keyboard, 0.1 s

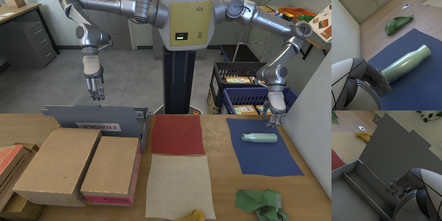R -296 464 633, 0 100 0, 16 0 -99, 104, tips 9 -10 133, 25 112 135, 7 113 135, -11 113 131. L 501 631 586, 0 100 -2, -3 2 100, 46, tips 14 -20 134, 25 -82 135, 7 -83 135, -11 -83 131. Base. Camera 682, -1 69 72, 100 1 0

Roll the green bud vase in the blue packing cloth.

L> d1 f6 w3 x3 thumb 0 4 1 index 0 -2 0 middle 0 -1 0 ring 0 -1 0
